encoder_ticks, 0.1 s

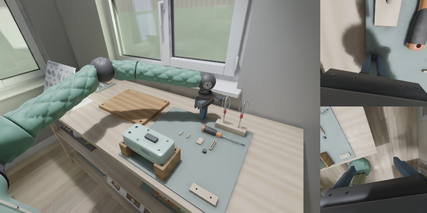R joints -3 118 22 115 -57 93 -148, 564 -478 317, 0 0 -100, 0 -100 0, 110. L joints 102 17 -108 75 105 -79 -41, 915 -16 24, 1 0 -100, -100 9 -1, 17. Torso joints 452. Base. Camera 263 -335 553, 60 59 -54, 67 -74 -7
2018,3388,2295,3362,1395,3105,369,110,3211,2241,819,2896,3240,1151,1585,17,452,0,0,2048

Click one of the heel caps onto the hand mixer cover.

2018,3387,2294,3362,1394,3105,369,110,3223,2244,817,2907,3248,1147,1613,0,452,0,0,2048
